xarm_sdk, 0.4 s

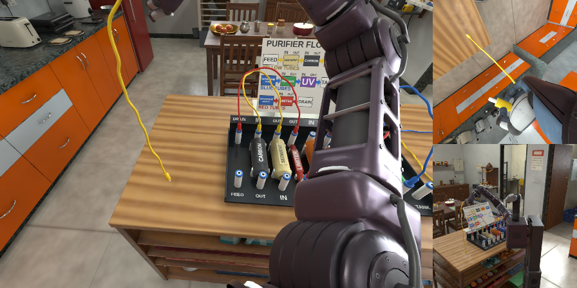R 511 -260 529, 94 -6 -34, -14 83 -54, 3, tips 13 28 90, 15 48 91, 5 38 53, -8 36 47, -18 35 43. Base. Head -41 46. Camera 112 -56 609, 53 -45 -72, -65 -76 0
arm.set_servo_cartesian([510.7, -259.9, 529.0, -122.2, 50.2, -119.6])
arm.set_gripper_position(30)
arm.move_thumb(13.4, 27.7, 90.0)
arm.move_index(15.4, 48.1, 91.2)
arm.move_middle(5.4, 38.2, 52.8)
arm.move_ring(-8.1, 35.5, 47.1)
arm.move_little(-18.5, 35.4, 42.5)
base.move(0.0, 0.0, 0.0)
head.move(-40.8, 45.7)

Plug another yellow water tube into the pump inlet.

arm.set_servo_cartesian([515.0, -259.9, 547.2, -122.0, 50.3, -119.5])
arm.set_gripper_position(0)
arm.move_thumb(17.5, 47.1, 78.8)
arm.move_index(20.3, 30.0, 77.8)
arm.move_middle(5.4, 37.4, 53.3)
arm.move_ring(-8.2, 35.6, 47.0)
arm.move_little(-18.2, 35.5, 42.4)
base.move(-0.1, 0.0, 0.0)
head.move(-40.7, 45.7)
